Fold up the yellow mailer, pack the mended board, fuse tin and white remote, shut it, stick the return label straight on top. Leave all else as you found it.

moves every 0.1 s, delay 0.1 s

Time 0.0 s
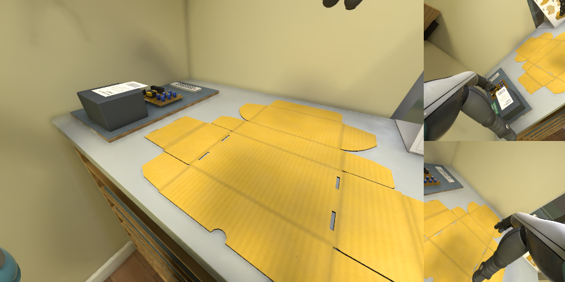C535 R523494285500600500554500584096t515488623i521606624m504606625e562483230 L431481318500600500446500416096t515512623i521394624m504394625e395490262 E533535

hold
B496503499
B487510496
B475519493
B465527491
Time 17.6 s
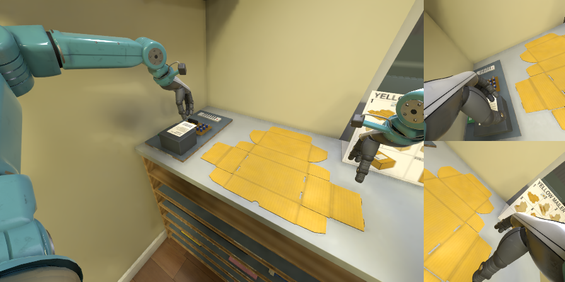C535 R601579330492599489554514583096t515488623i521606624m504606625e603555248 L476565382518596480475485404033t515477624i521430625m504429625e413512314 E533535

L479516477488494482500e464525482
L490519474487496480500e469529484
L503519471487498479500e474533487
L513519470487501479500e480537491
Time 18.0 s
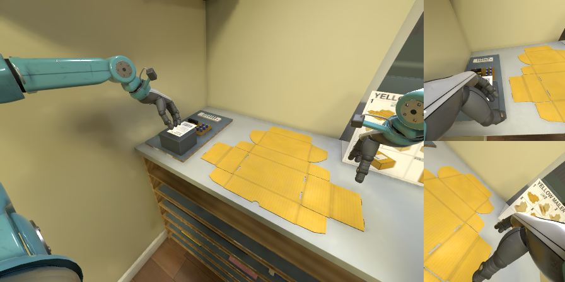C535 R601579330492599489554514583096t515488623i521606624m504606625e603555248 L468571372545583468478476405033t515477624i521430625m504429625e398522306 E533535

L511517478491503484500e487543497
L498518495497504494500e494547502
L489520509503505503500e500548506
Re500500500 L490523515505505508500e509546511
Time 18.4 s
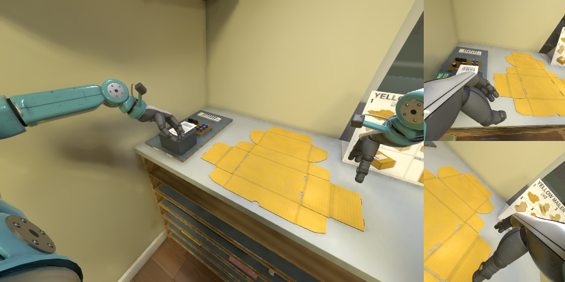C535 R601579330492599489554514583096t515488623i521606624m504606625e603555248 L471578364560567457469470410033t515477624i521430625m504429625e391540304 E533535

L497523517504505509500e517541516
L507519517504506510500e524537519
L513517516504506511500
L518515516503505512500m499493502
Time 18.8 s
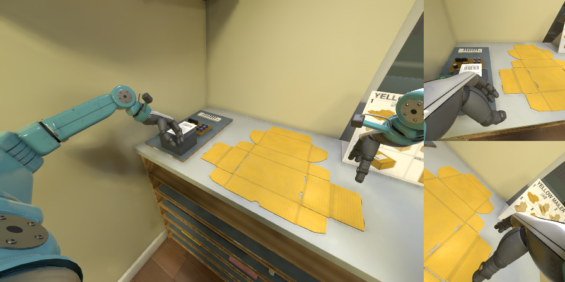C535 R601579330493599489554514583096t515488623i521606624m504606625e603555248 L470587371549576458465472410030t515477624i521430625m505435623e398557310 E533535

L524514516503505513500m499485505
L530511515503506513500m499482506
L535509515504507512500m499475507
L538500514507508510500m499483503
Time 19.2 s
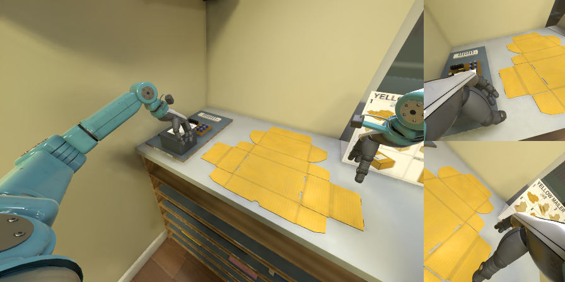C535 R601579330493599489554514583096t515488623i521606624m504606625e603555249 L478590377530586460464471411030t515478624i521430625m505436624e412565320 E533535

L542494511509510509500m500496501
L544491509510510508500m500505499
L542489508510509508500
L537486506511508508500m500505499
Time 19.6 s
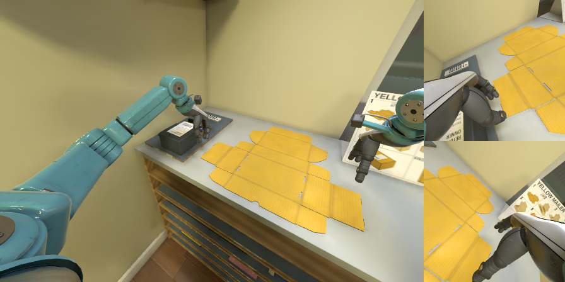C535 R601579330493599489554514583096t515488623i521606624m504606625e603555248 L495589382513593467456476414036t515478624i521430625m504424626e431564328 E533535

L532484504510507508500
L528485503509506507500
L523486503508505505500
L517488502507503504500
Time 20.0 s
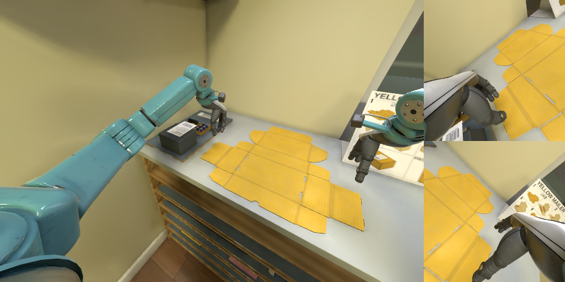C535 R601579330493599489554514583096t515488623i521606624m504606625e603555248 L508583385498598480449482416034t515478624i521430625m504429625e445560332 E533535

L513490501506502503500
L509494500504502502500
L504497500
hold
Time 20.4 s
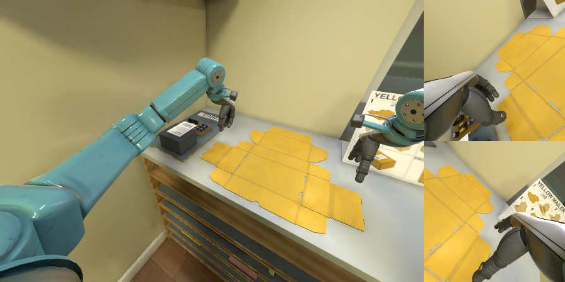C535 R601579330493599489554514583096t515488623i521606624m504606625e603555248 L514579386493599488446486417034t515478624i521430625m504429625e451557333 E533535

hold
E492504
E469513
E443524
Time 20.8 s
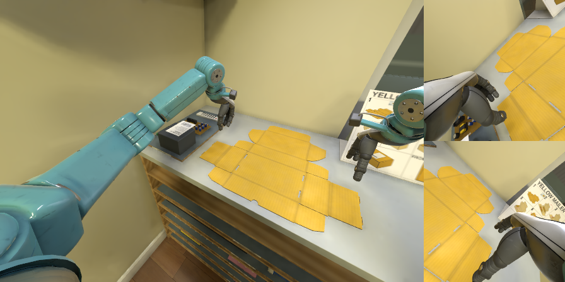C536 R599579332493599488552514584096t515488623i521606624m504606625e602555250 L511579386493599488448486416034t515478624i521430625m504429625e449556332 E532535

E429531
E437527
hold
hold
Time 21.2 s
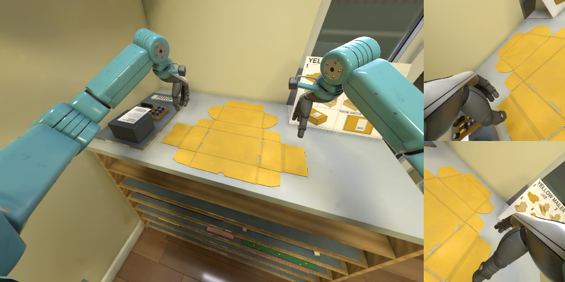C543 R567576355496599487528514595096t515488623i521606624m504606625e592552277 L468576383496599487472486405034t515478624i521430625m504429625e423554314 E517542

hold
hold
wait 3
B500501500
R502500499 L502500499 B500502500
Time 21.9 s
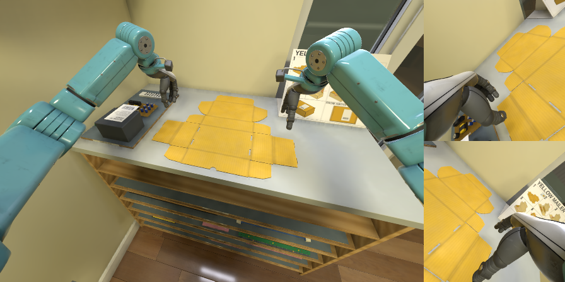C543 R562576357497599487524514596096t515488623i521606624m504606625e590552280 L462576382497599487476486404034t515478624i521430625m504429625e419553311 E514543

R505500499 L505500499 B500505500
R508500498 L508500498 B500508500
R509500498 L509500498e502497501 B500510499
R510500497 L510500497 B500512499
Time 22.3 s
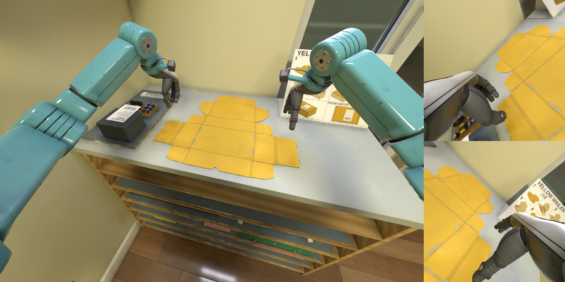C543 R565576357497599487524514596096t515488623i521606624m504606625e592552280 L465576381497599487476486404034t515478624i521430625m504429625e421554311 E514543

R513500497 L512499496 B500513499
R513500497 L513500496 B500514500
R514500497 L513500496 B500514500
R513500497500499500500 L513500496 B500514499
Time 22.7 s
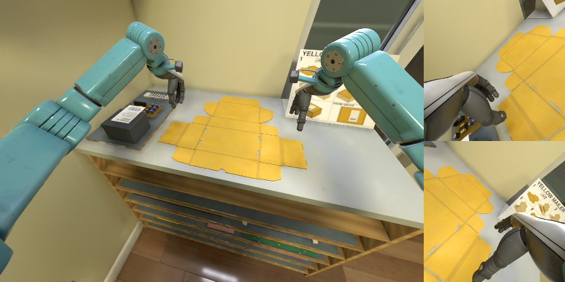C543 R570576355497599487524514596096t515488623i521606624m504606625e596553278 L470576380497599487476486404034t515478624i521430625m504429625e423553312 E514543

R512500497 L513500497 B500513499
R511500497 L511500498 B500511500
R509500498 L509500498 B500509500
R507500498 L507500498 B500507499
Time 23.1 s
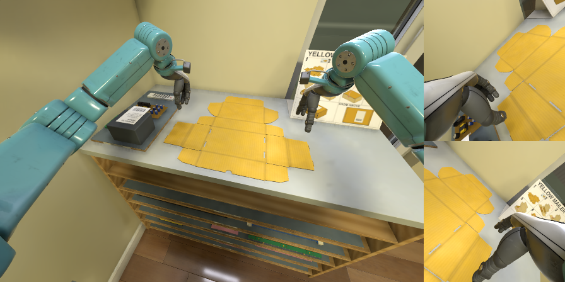C543 R575576354497599487523513596096t515488623i521606624m504606625e599553276 L475576379497599487476486404034t515478624i521430625m504429625e425553313 E514543

R505500499 L505500498 B500505499
hold
hold
hold
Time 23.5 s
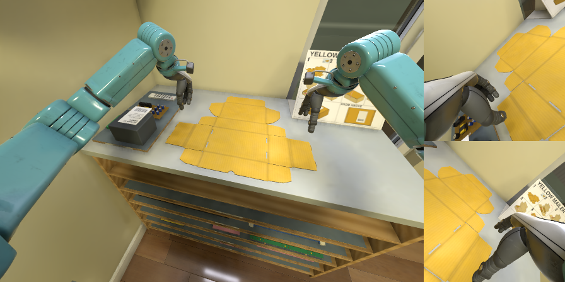C543 R577576354497599487523514596096t515488623i521606624m504606625e600553275 L477576378497599487476487404034t515478624i521430625m504429625e426553313 E514543

R501503503t500502501i500498501m500497500 L501502502
R501506505t500504501m500498500 L501505504t501496500i500502500m500501500
R502508507t500513503i500492502m500495500 L501507506t500499500i500501500
R502508507t500503501i500497501m500496500 L502508507t501496500i500502500m500502500
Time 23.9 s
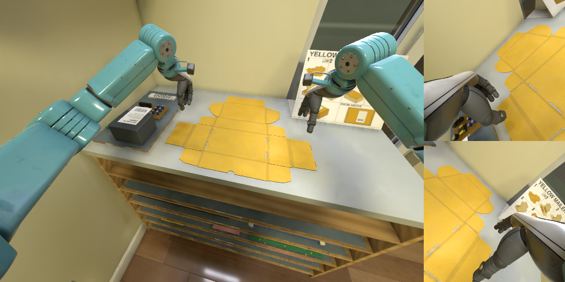C543 R577577355497599487523514596096t515491624i521604625m504604625e599554276 L477577379497599487476486404032t515476624i521430625m504429625e426554313 E514543

R502508506t500505500i500494500m500495500 L502511509t500500501i501500500
R502508507m500495500 L503513511t500496500i500502500
R502509507m500495500 L502514512t499500500i500501500m500501500
R502508507t500503500i500497500m500495500 L503514513t500499499m500502500
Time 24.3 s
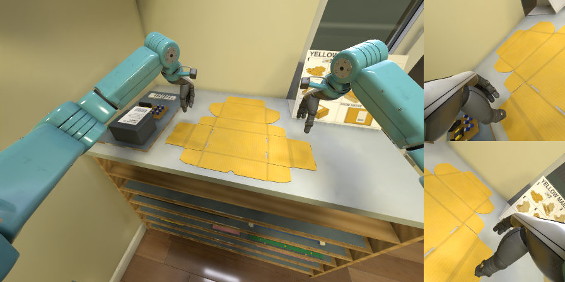C543 R578581358497599487523514596085t515497625i521596626m504598625e597554276 L478582383497599487476486404028t515474625i521432625m504431625e429554314 E514543

R502508506t500504500i500495500m500495500 L503515513
R502508506t500507500i500492500m500493500 L503515513t500499500i500501500m500502500
R502508507t500504500i500496500m500495500 L503515513t500496500i500502500
R502508507t500505500i500495500m500493500 L503515513t500500501i500501500m500501500
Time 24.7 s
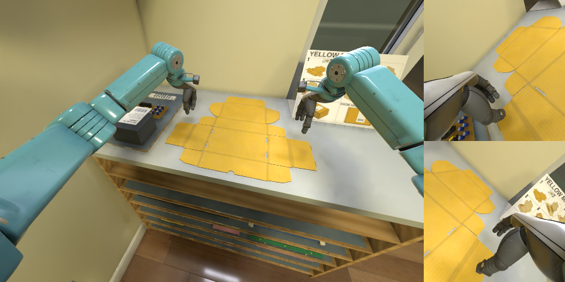C543 R579584361497599487523514596073t515503625i521590625m504591625e596555277 L479588389497599486476486404026t515473624i521432625m504433625e434555314 E514543

R502507507t500504500i500495500 L503515513t500497500i500502500m500502500
R502508506t500506500i500493500m500493500 L503515511t501494498i500504499m500503499
R502508507t500509500 L503514509t501500500i500501500m500501500
R501508507t500506500i500495500m500493500 L502514506t500502500
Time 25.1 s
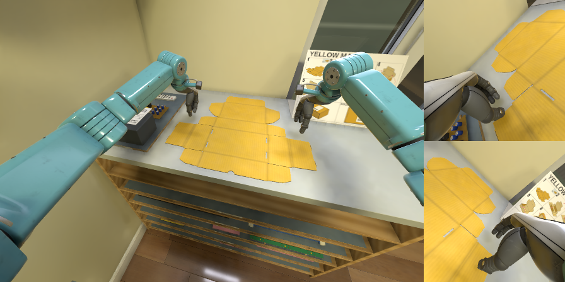C543 R580587364497599487523514596061t515508625i521584625m504585625e593555278 L480595394497599486476486404018t515469624i521436625m504435625e440555315 E514543

R501507507t500509500i500495500 L501514504
R502507506t500505500i500493500m500493500 L501514502500499501500
R502508506t500504500i500495500 L501513500
R502508507t500505500i500493500m500495500 L501512500
